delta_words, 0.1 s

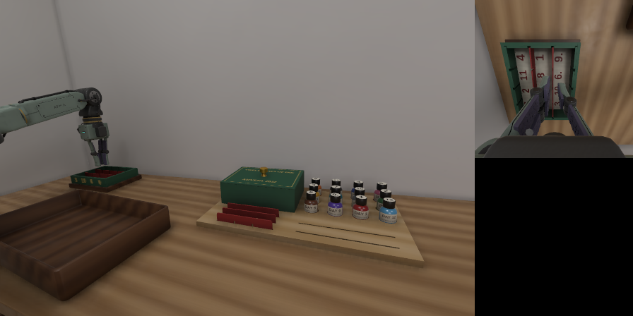R -554 189 890, 0 100 0, -39 0 -92, 14. Base. Camera 293, -1 23 97, 100 6 0

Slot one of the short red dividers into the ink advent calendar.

R right 45 up 13 near 26 tipright 1 B500500500
